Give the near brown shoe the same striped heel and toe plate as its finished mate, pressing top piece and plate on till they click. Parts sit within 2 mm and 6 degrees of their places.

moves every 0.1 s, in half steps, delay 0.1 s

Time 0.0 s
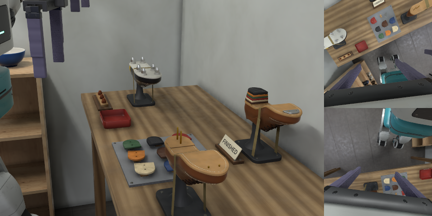C520 R439554453500600500500500600128e412500384 L441530535500600500499500400128e401481596

hold
B500500504
B501500515
B502500530
R501500502 B503500544
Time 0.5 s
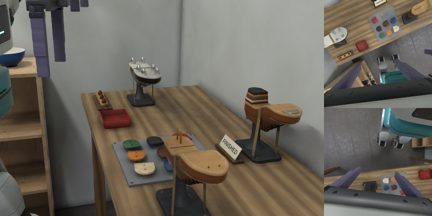C520 R441554456500600500496500600128e418500387 L439530539500600500504500400128e397481598

L499500503 B504500556
R501500502 L499500503 B505500564
B505500569
R501500502 B505501570
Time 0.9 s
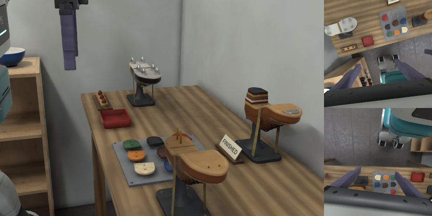C520 R449554474500600499477500597128e439500401 L431530554500600500523500403128e379481604

B505501569
B505500564
B504500556
B503500544
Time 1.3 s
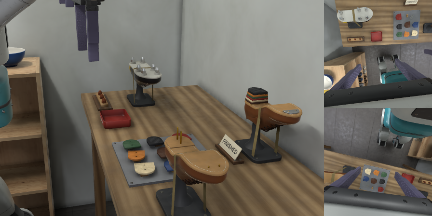C520 R454554493500600499458501591128e459500419 L420530568500600500541500409128e359481607

R499500498 B502500531
B501500517
R501500496 L503500497
hold
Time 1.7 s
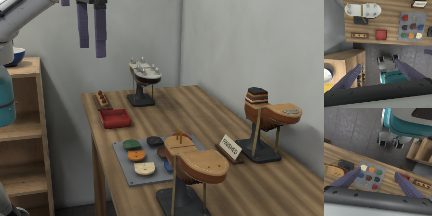C520 R454554499500600499453501588128e464500425 L416530572500600500547500412128e352481607

hold
hold
hold
R513500502500510500460
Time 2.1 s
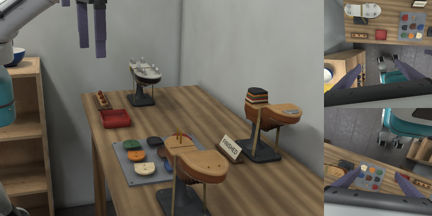C520 R454554498500600499453500588128e463500425 L417530571500600500547500412128e353481607

R528504503500522500460
R551516506500542500460
R573528510502560499500
R584550512502570499460e509514503
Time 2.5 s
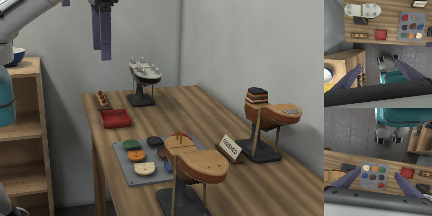C520 R465558500500600500482500598105e465502425 L417530571500600500547500412128e353481607

R586570512500572500469e513518508
R582582511500568500500e517524513
R575592509499564498500
R566598508501558497500
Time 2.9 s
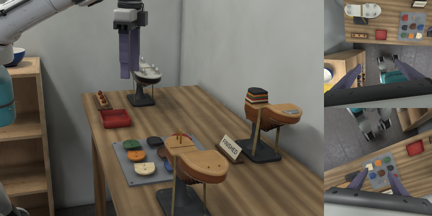C520 R483575502499600499533501594074e469508428 L417530571500600500547500412128e353481607

R559602508501552497500
R556604509501550497500
R552606510501552497500e518534530
R551608508502556499500
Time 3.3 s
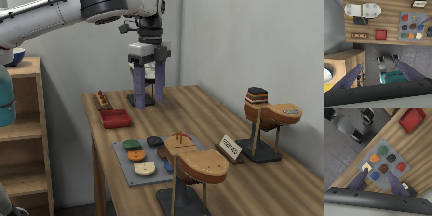C520 R495598503500600499568501574074e473516433 L417530571500600500547500412128e353481607

R549606507502558499500
R544602505502554499500
R535592505499544498500
R521568506499526498500
